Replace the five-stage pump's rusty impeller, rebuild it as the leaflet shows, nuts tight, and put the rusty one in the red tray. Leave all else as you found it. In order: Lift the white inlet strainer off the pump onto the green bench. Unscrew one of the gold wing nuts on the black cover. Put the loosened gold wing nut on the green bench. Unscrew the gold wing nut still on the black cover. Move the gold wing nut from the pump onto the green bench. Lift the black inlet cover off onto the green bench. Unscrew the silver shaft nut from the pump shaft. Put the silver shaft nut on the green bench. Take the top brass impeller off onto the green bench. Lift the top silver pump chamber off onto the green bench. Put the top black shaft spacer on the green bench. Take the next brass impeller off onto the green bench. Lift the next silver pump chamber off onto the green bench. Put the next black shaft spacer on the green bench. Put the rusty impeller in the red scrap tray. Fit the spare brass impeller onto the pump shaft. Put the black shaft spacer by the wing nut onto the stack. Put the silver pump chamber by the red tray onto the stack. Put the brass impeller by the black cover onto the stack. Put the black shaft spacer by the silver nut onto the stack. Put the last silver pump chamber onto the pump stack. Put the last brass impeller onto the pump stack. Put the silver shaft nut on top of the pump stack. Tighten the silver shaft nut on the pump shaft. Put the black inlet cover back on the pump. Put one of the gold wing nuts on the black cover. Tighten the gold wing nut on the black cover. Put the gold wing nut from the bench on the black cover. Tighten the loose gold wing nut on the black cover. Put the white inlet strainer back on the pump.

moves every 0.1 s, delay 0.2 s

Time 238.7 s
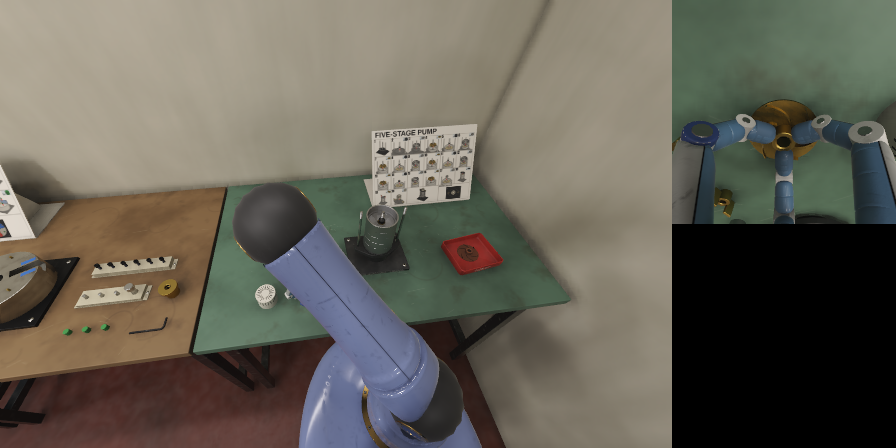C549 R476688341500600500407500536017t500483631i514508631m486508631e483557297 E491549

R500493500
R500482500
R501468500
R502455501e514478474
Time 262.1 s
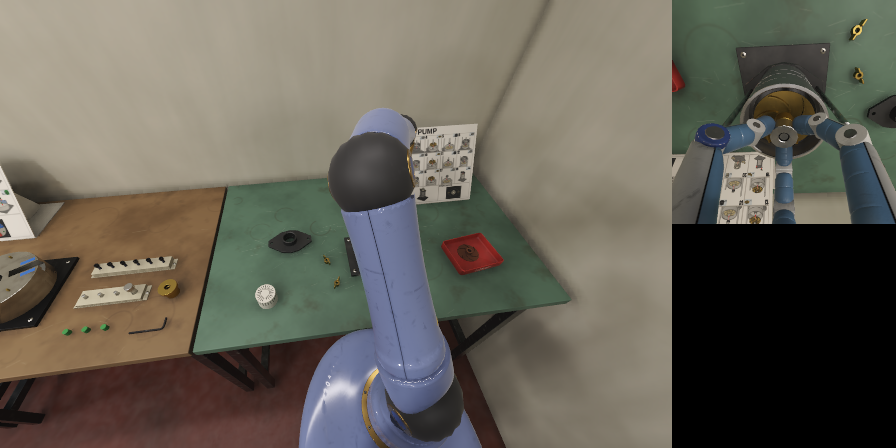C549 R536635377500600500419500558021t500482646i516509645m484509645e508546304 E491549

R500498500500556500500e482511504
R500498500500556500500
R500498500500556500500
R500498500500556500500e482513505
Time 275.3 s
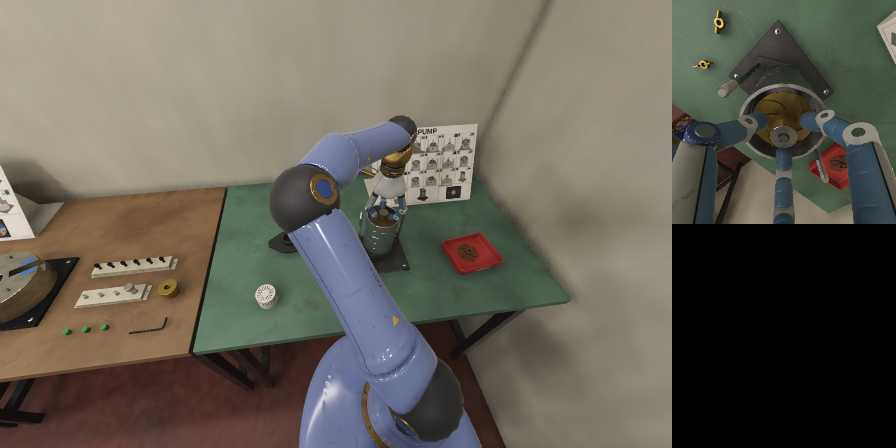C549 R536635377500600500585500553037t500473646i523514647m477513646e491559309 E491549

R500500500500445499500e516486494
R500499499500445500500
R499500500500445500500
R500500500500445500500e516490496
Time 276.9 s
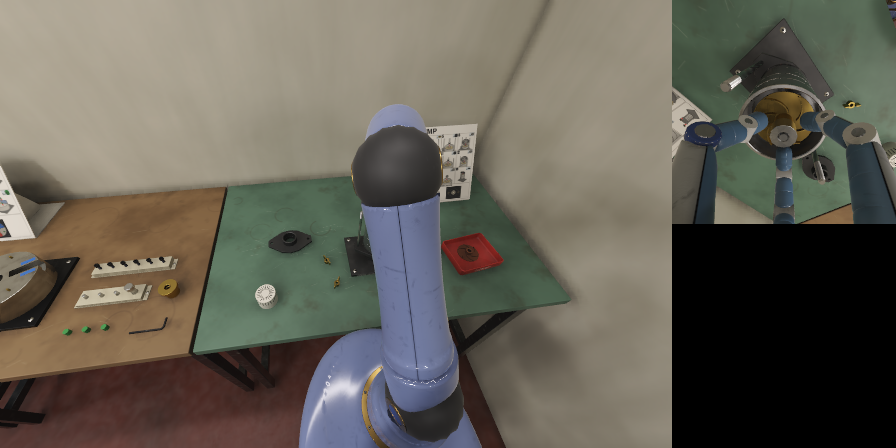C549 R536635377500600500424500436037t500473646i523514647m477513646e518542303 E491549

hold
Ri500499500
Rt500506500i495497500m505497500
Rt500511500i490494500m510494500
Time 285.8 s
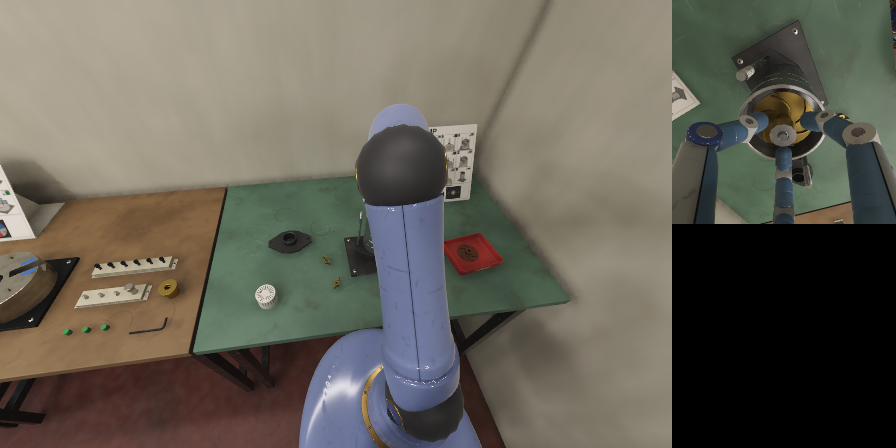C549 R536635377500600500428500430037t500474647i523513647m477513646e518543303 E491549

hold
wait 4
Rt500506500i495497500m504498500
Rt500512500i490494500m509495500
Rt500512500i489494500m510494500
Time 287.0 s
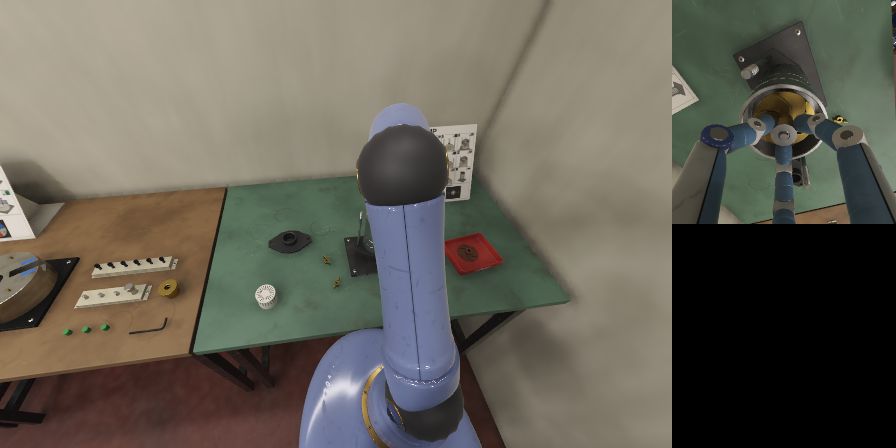C549 R536635377500600500430500429023t500480648i517510648m483509648e518543303 E491549

Ri481489489
R499500500500512500500
R500500500500533500500
R500500500500549500500
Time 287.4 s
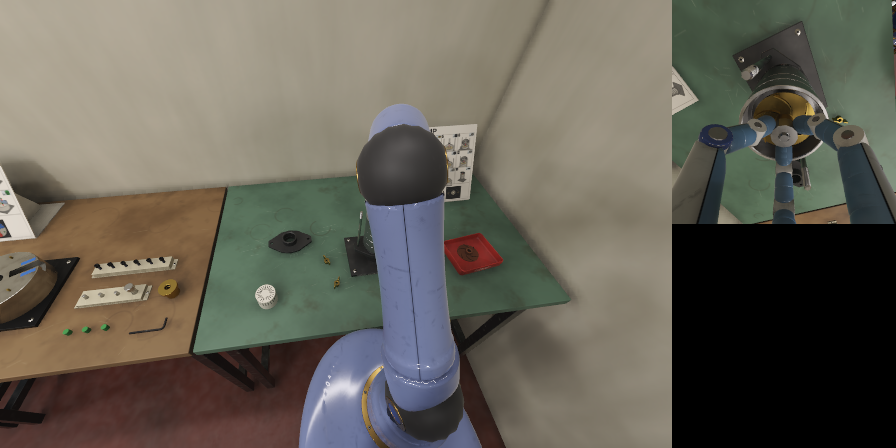C549 R536635377500600500426500433021t500482647i516509647m484509646e518543304 E491549

R500500500500555500500t500517492i479488488m518489489e486504501
R500499500500555500500t500519491i477486486m521487487
R500499500500555500500t500521490i475485484m523486485
R500499500500556500500t500521489e485507503
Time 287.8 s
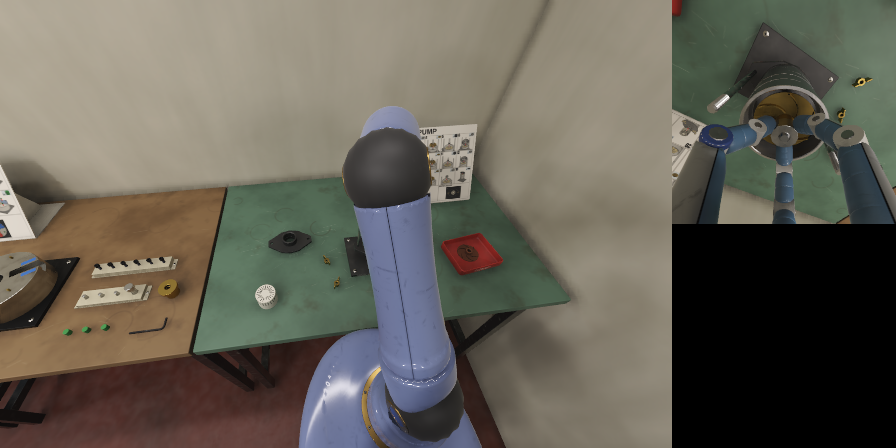C549 R536635377500600500400500501020t500482647i516509647m484509646e513544304 E491549

R500499500500556500500
R500499500500555500500
R500499500500555501500e483509504
R500499500501548501500
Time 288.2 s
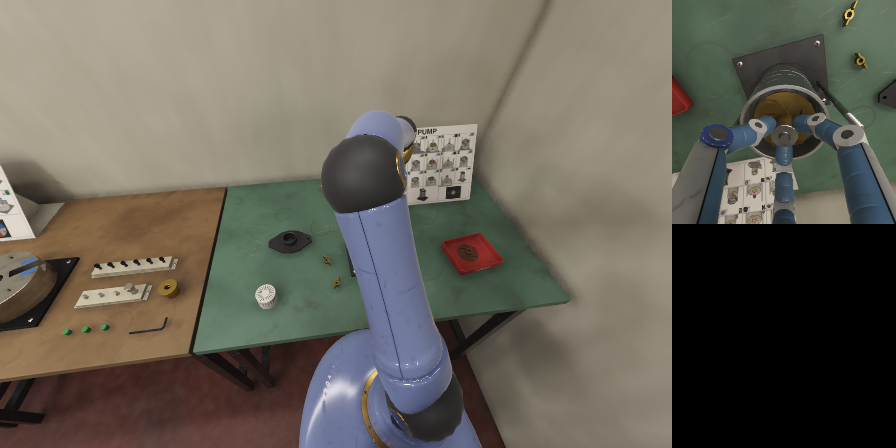C549 R536635377500600500425501566020t500482647i516509647m484509646e508546305 E491549

R500499501500535500500
R500499501500525500500
R500499501500522500500t500518491i478487486m520488487
R500499500501522500500t500520490i476487485m521487486
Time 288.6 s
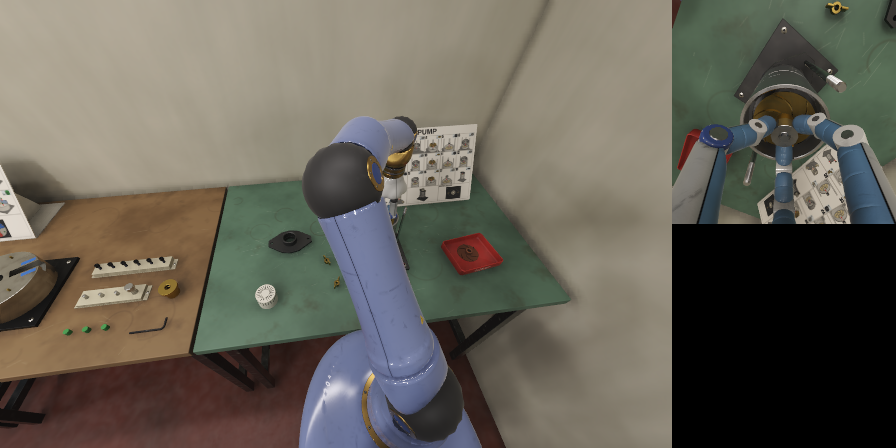C549 R536635377500600500476500597020t500482647i516509647m484509646e502550306 E491549

R500499501500522500500i475486484m523486485e491506502
R500499501500521500500
R500499501500521500500t500518491i478487486m520488487
R500499500501521500500t500520490i476487485m522487486
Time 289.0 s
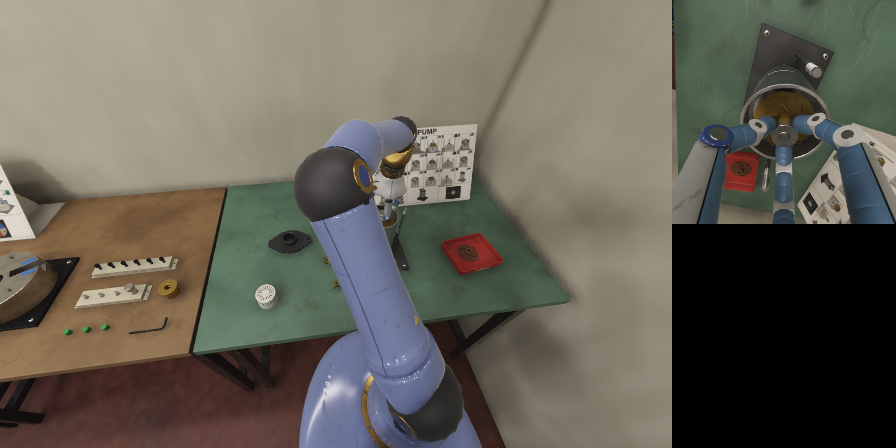C549 R536636377500600500512500599020t500482647i516509647m484509646e499552307 E491549

R500499501501522500500t500521489i475486484m523487485
R501499501500522500500e492507503
R501499501500521500500m523486485
R500499501500521500500
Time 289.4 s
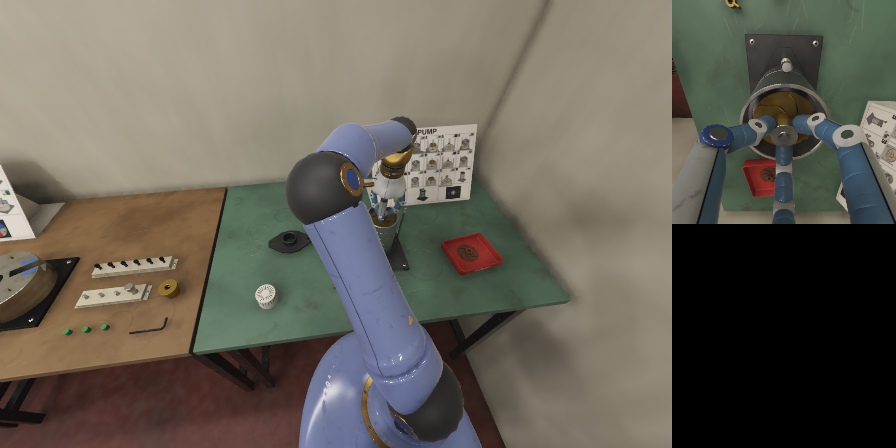C549 R536636377500600500539500592020t500482647i516509647m484509646e497554308 E491549

R500499501500522500500
R501499501500522500500
R501499501501522500500e492507502
R501498501501522500500
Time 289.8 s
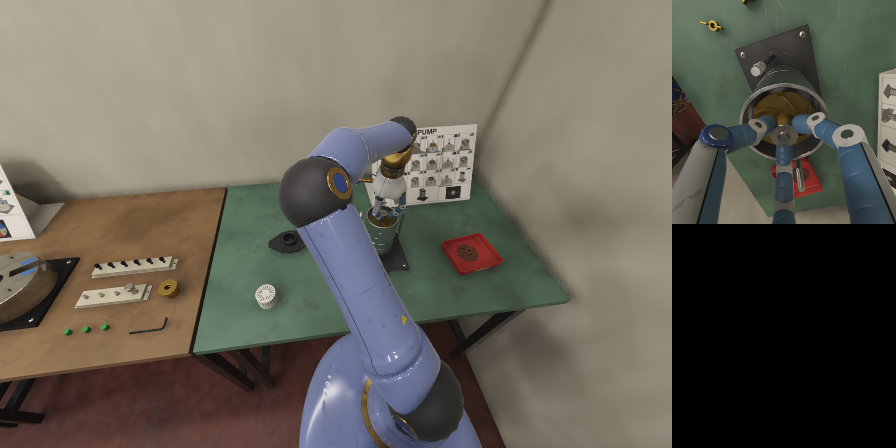C549 R536636377500600499568500573020t500482647i517508647m485510646e493557309 E491549

R501498501500522500500i474488484m522485485
R501499501500522500500
R501499501500522500500
R501498501500522500500
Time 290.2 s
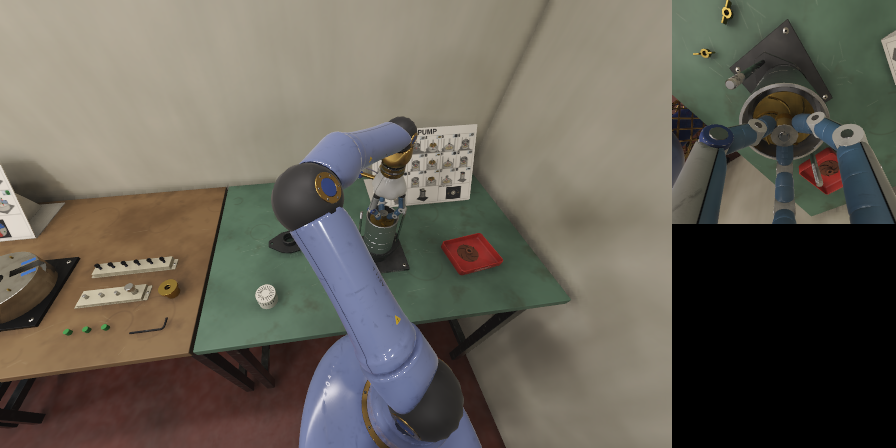C549 R536636377500600500586501551020t500482647i517508647m485510646e491559310 E491549

R501498501500522500500i473489484m521484485e493509503
R501498501501522500500
R501498501501522500500i472491484m520482485
R501498501500522500500
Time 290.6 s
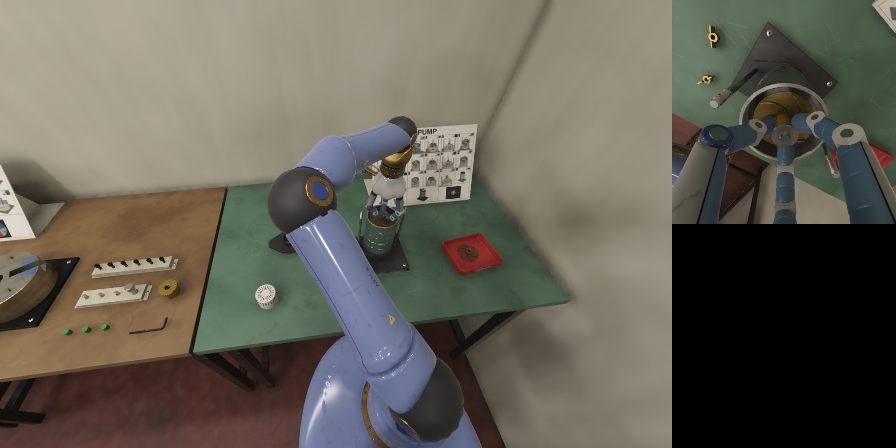C549 R535636377500600500597501522020t500482647i517507647m485511646e489562311 E491549

R501498500500522500500i473492484m520480484
R501498500500522500500
R501498500500522500500t501520489i473494484m518477484e494509503
R501498500500522500500i472496485m517475484
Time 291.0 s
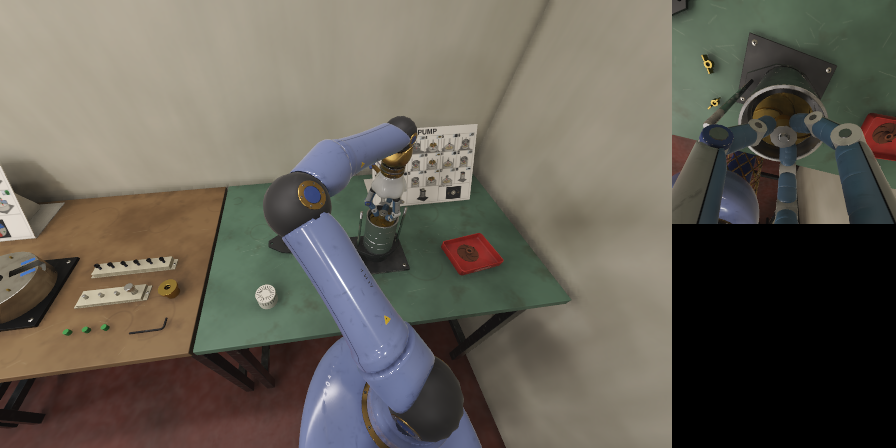C549 R536636377500600500600500491020t500482647i516505646m486514646e487565312 E491549

R501498499500522500500
R501498498500523500500t501520489i474498486m517472483
R500498498500523500500t501520490i474500487m516471484
R500498498500522500500t501520490i474501487m515469483
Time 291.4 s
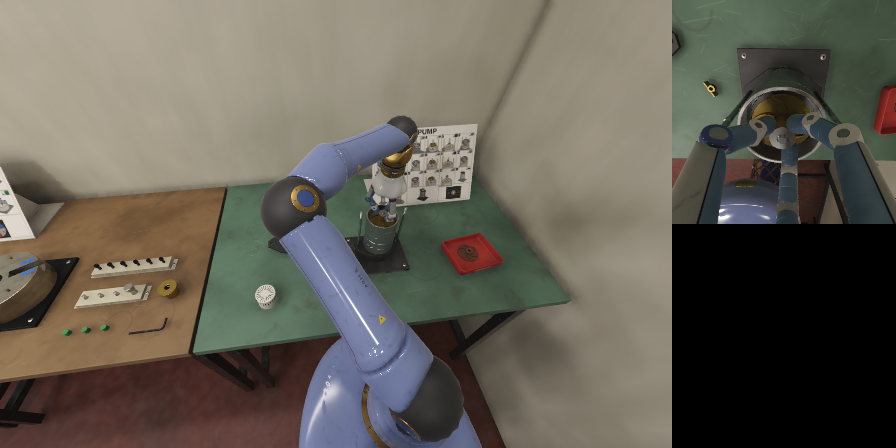C549 R536636377500600500590500457019t500482647i515503645m487515646e484569313 E491549

R500498498500522500500e494509503
R499498498500523500500t501520489i474503487
R498499498500523500500t501521489i477502488
R497499497500522500500
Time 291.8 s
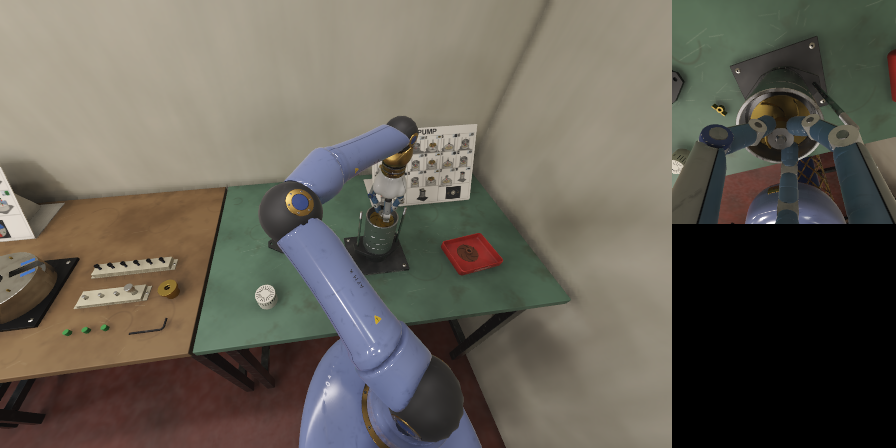C549 R536636377500600500575500434018t500482647i511506645m487515646e483571314 E491549

R496499498499522501500t501521489i482497490
R497499500499522501500t501522489i489489493
R498499501500522500500t501523488i497485496e496510503
R498499501500522500500i500484498m512470484
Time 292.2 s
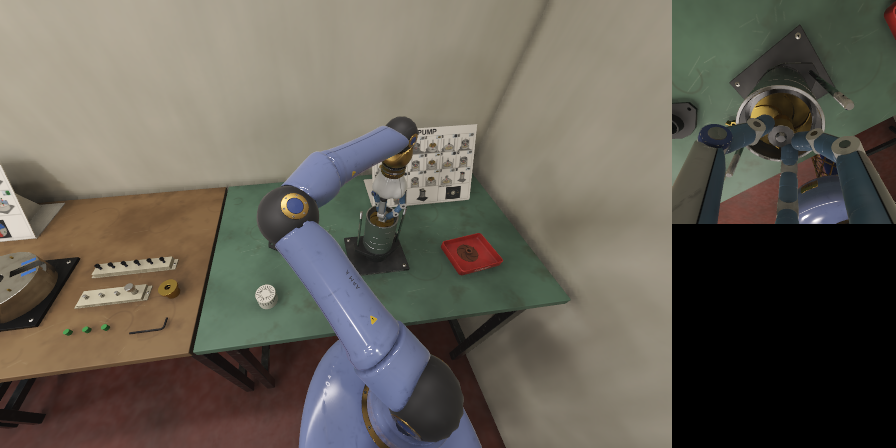C549 R536636377500600500551500414020t500480647i501517642m489514645e482574315 E491549

R499500502500523500500i499483497
R501500503500523501500i496482494m512474485
R502500502500522500500t500525487i493479492m517485487
R502501500500522500500t500524486i490473488m510507499e498509504
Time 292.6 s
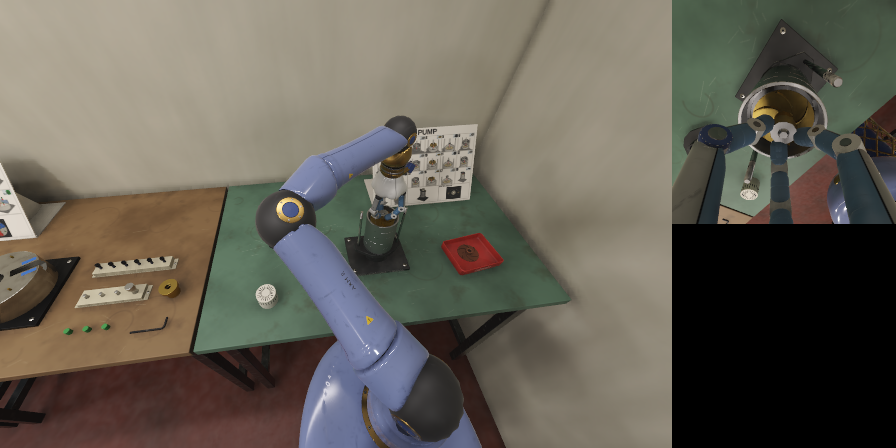C549 R536635377500600500521500402020t500481647i506517645m483496643e481577316 E491549

R501501500500522500500t500519490i494472490m511512500
R501501500500517500500t500520489i491470488m513510498
R502501499500509500500t500520489i488470487m514509497
Rt500521488i487469486
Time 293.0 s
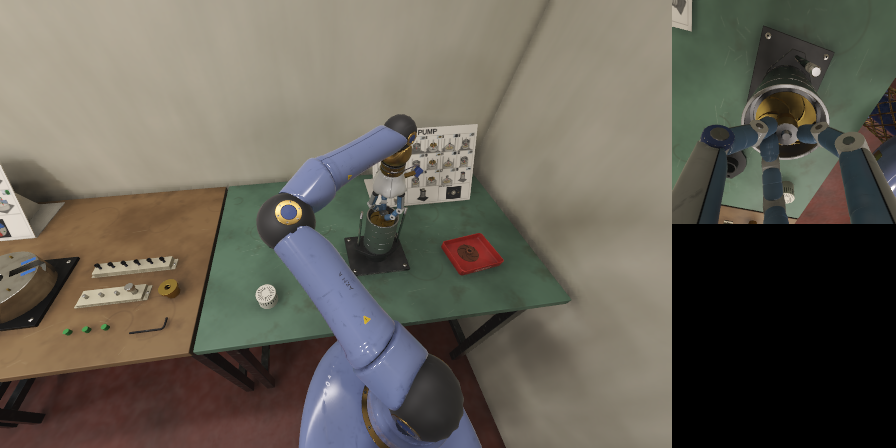C549 R536635377500600500490500400018t500484646i510518646m491489638e480580318 E491549

Rt500520489m514509496
hold
R501500500i487469485m514510496
hold
Ri486468485
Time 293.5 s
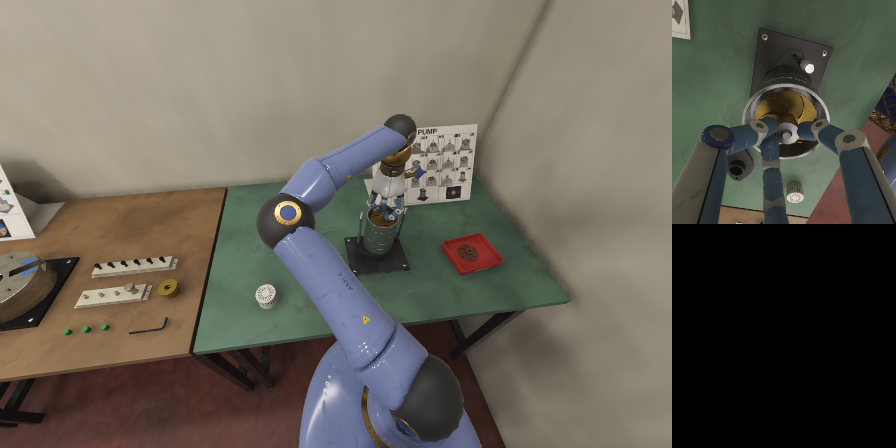C549 R535635377500600500485500401018t500484646i513517647m491489638e480580318 E491549

hold
R500500500500500500500
hold
Ri484468483
hold
R501500499t500514493i484478488m510507498
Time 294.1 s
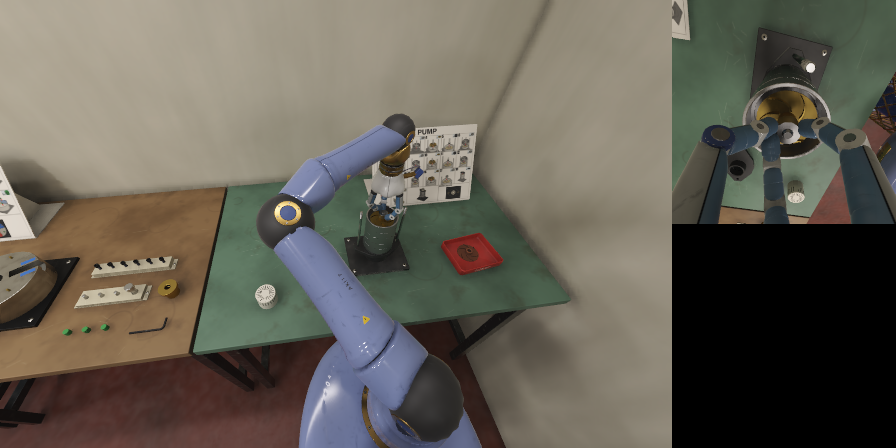C549 R535635378500600499485500401017t500485646i515516647m491490637e480580318 E491549

R502501499501501500500t500504498i496494498m503502500
R503502498t500499500i501500500m499500500
R503502498500501500500t500499500i501500500m499501500
Rt500499499i502501500m499502500
R501501499500497500500t500499499i503501500m498503501
R500501499500489500500t500494500i506502500m493508504
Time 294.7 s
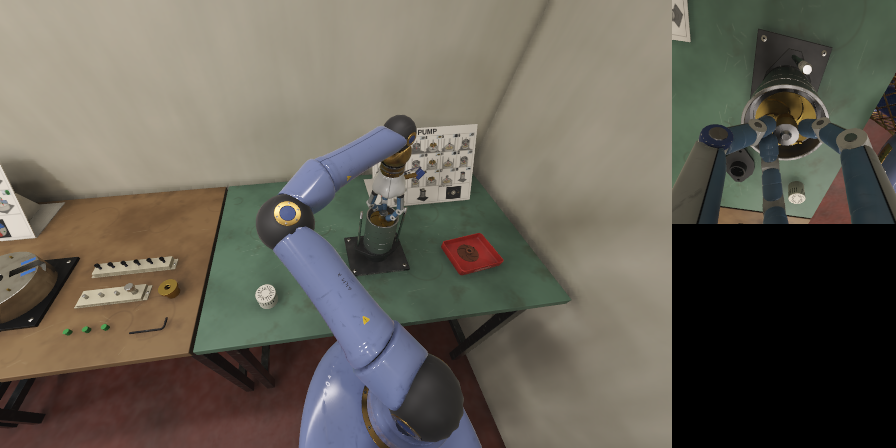C549 R536635377500600500484500401021t500482647i515516647m489489637e480580318 E491549

R500501499499471500500t500491500i507499500m487518508
R500501499499454500500t500493500i505498499m483522510e504487495
R500501499500446499500i503497499m485529510
R500500500500444499500m491521505e506484493
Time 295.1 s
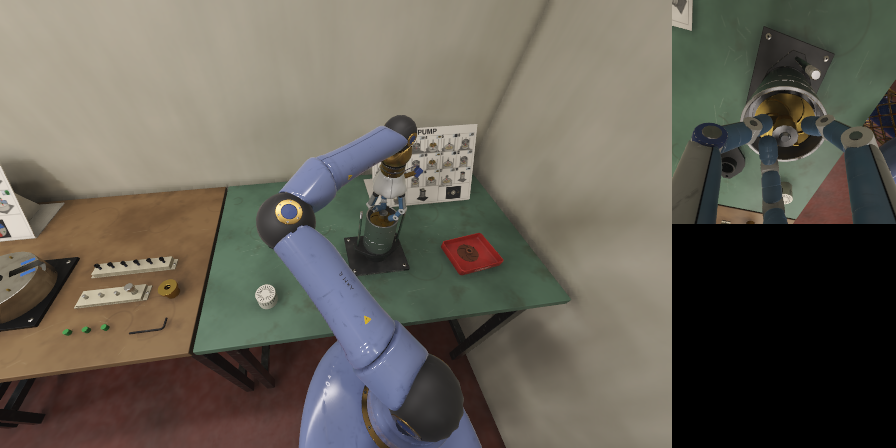C549 R536635377500600500503500400029t500476646i520517647m485491638e480578317 E491549

R500499500500444500500m501506501
R500499500500444500500i500499500m505497499e509483494
R500499500500445499500
R500500500500445499500m503496499
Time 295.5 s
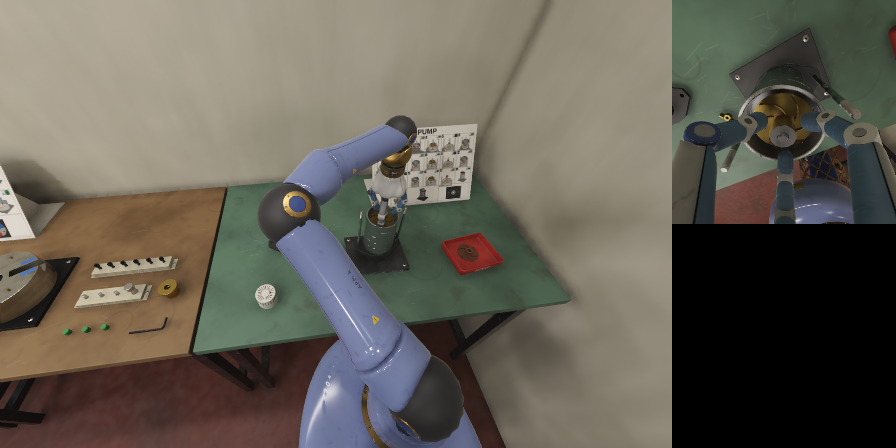C549 R536635377500600500573500432043t500473646i523514647m471519648e483571314 E491549

R500500500500445500500e512482493
R500500499500445500500m501499500
R500500500500445499500
R500499500500444499500e514484494
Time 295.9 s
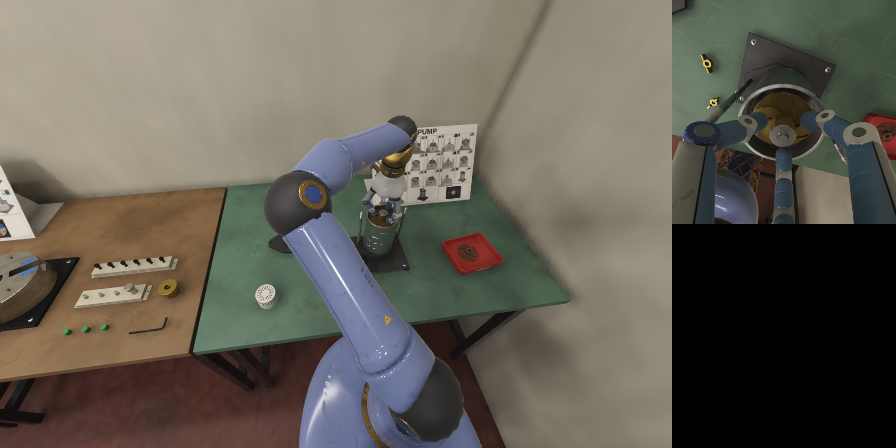C549 R536635377500600500599500515038t500473646i523514647m476513646e489562311 E491549

R500499500500444500500
R500500500500445500500
R500500500500445500500e516486495
R500500500500445499500
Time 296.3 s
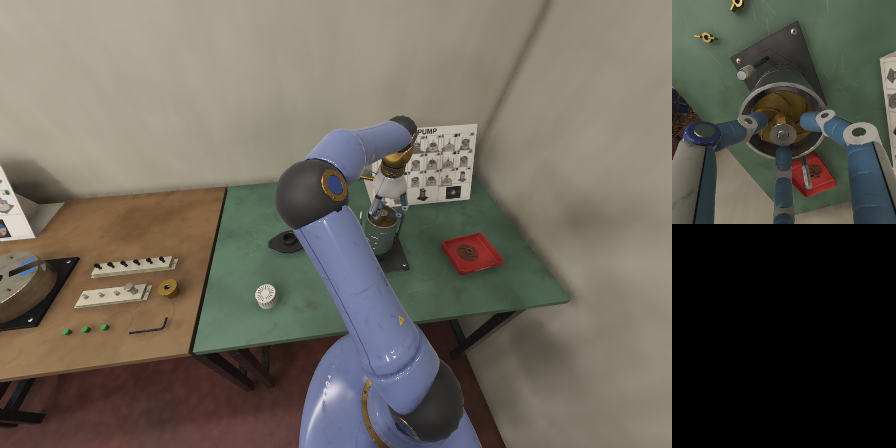C549 R536635377500600500566500576038t500473646i523514647m477513646e494556309 E491549

R500500500500445499500
R500499500500445500500e517488496
R500499500499445500500
R499500500500445499500
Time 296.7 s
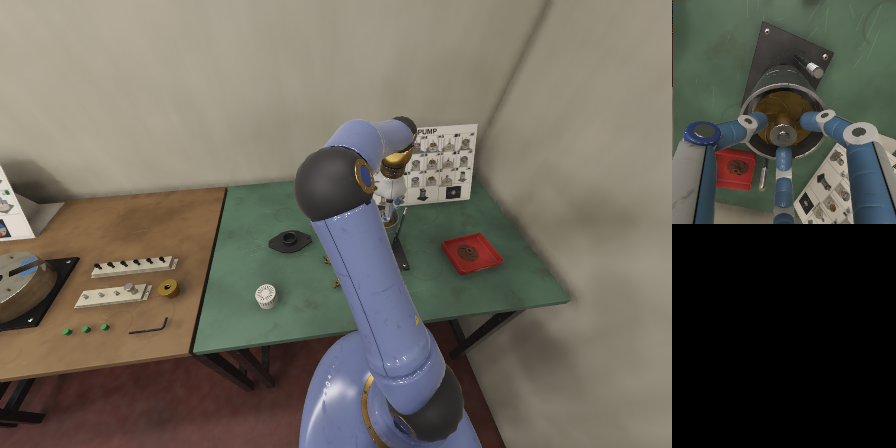C549 R536636377500600500492500600038t500473646i523514647m477513646e501551306 E491549

R500500500500445499500
R500499499500445500500e515493497
R500499500500445500500
R500500500500445500500
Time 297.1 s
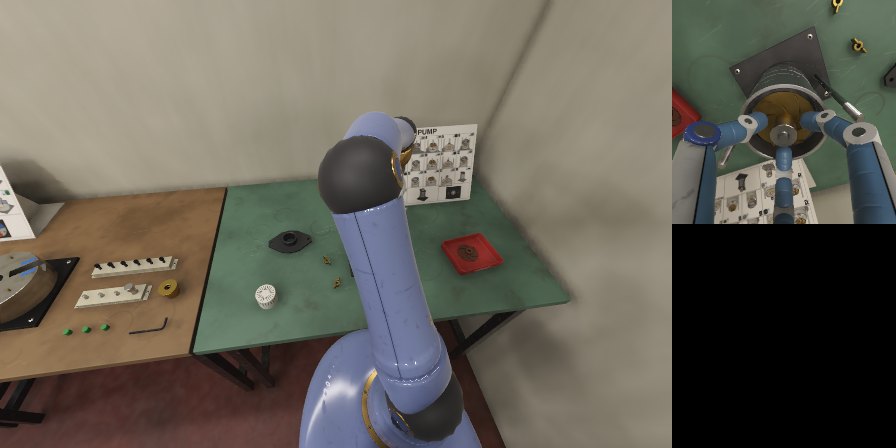C549 R536636377500600500423500563038t500473646i523514647m477513646e508546305 E491549

R500500500500445500500e513495498
R500500500500444500500
R499500499500444500500
R500500499500450500500
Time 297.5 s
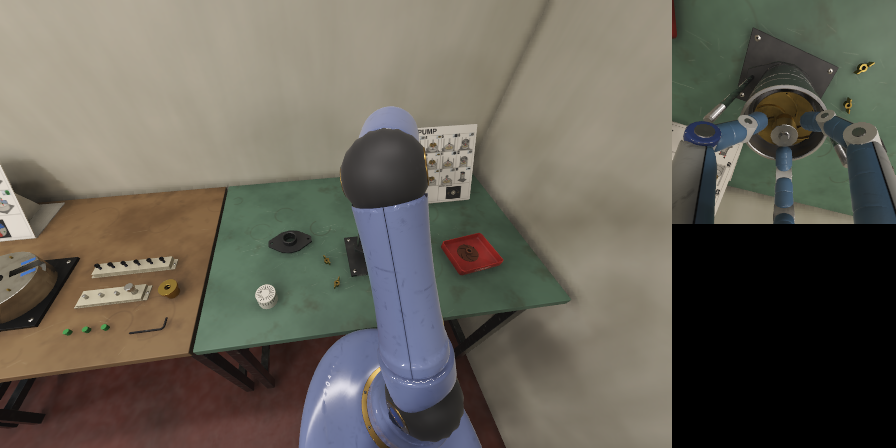C549 R536635377500600500401500489038t500473646i523514647m477513646e514544304 E491549

R500499500500470500500
R500500500500489500500
R500500500
hold
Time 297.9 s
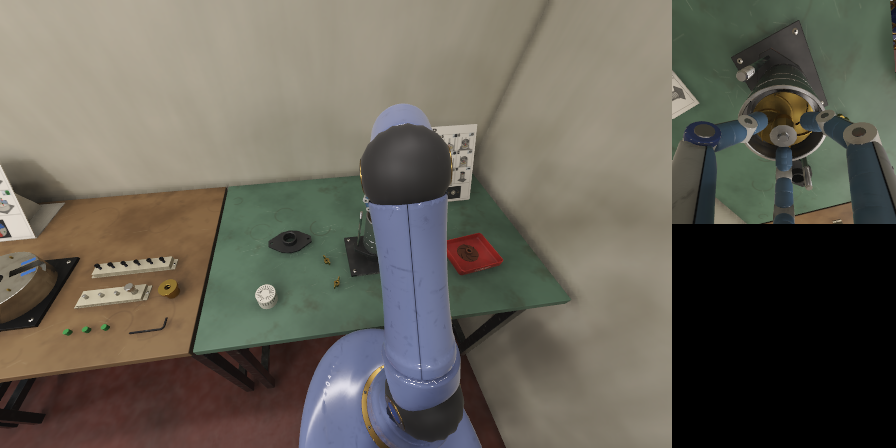C549 R536635377500600500429500430038t500473646i523514647m477513646e519543304 E491549

Rt500502500i497498500m503499500
Rt500508500i493495500m508496500
Rt500511500i490494500m510494500
Rt500511500i491495500m509494500
